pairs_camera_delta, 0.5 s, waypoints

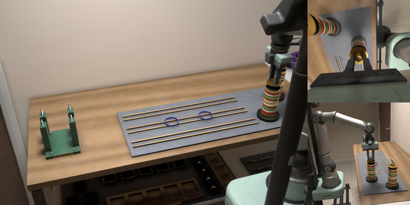R 474 -92 1384, 2 84 54, 22 52 -83, 23. Camera 856, -2 -85 -53

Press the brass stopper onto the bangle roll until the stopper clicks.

position x=+0 y=+9 z=+6 rotation rx=-0.3 ry=+0.1 rz=-0.3 grip=-23
